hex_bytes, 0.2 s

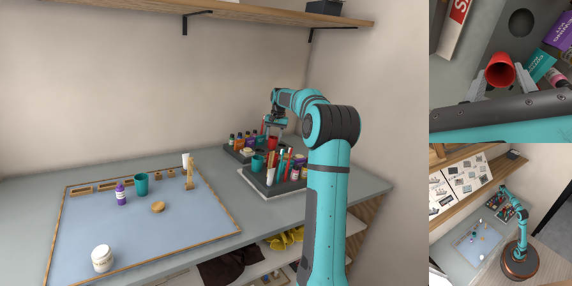R 340 469 1107, 0 100 0, -94 0 34, 52. Camera 557, 2 42 91, 100 -5 0

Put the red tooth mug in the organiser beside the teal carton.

80D806811800800800902
